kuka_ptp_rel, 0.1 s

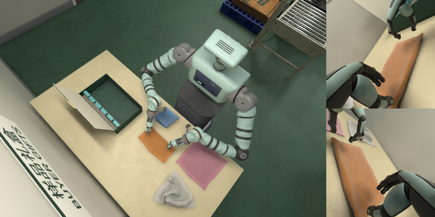R joints 36 38 -37 117 50 -84 56, 487 -101 60, 13 5 -99, 88 45 14, 38, tips 12 14 104, 18 65 105, 3 65 105. L joints 43 46 -50 122 48 -81 71, 465 88 61, 13 -6 -99, -88 45 -14, 33, tips 12 -17 105, 18 -62 105, 3 -63 105. Torso joints 237. Base. Camera 767 166 1257, -34 -23 -91, -69 72 7

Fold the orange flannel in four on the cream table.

R: PTP_REL {A1 1.85, A2 0.84, A3 -0.40, A4 -2.01, A5 3.85, A6 1.86, A7 -4.43}
R: GRIP(40.6)
R: SET_thumb({thumb_x 0.0, thumb_y 1.5, thumb_z 0.0})
R: SET_index({index_x 0.0, index_y -1.4, index_z 0.0})
R: SET_middle({middle_x 0.0, middle_y -1.3, middle_z 0.0})
L: PTP_REL {A1 1.51, A2 0.73, A3 -0.47, A4 -1.06, A5 3.16, A6 2.32, A7 -4.12}
L: GRIP(37.5)
L: SET_thumb({thumb_x -0.9, thumb_y -3.5, thumb_z 0.0})
L: SET_index({index_x -0.2, index_y 3.4, index_z 0.0})
L: SET_middle({middle_x -0.2, middle_y 2.5, middle_z -0.1})
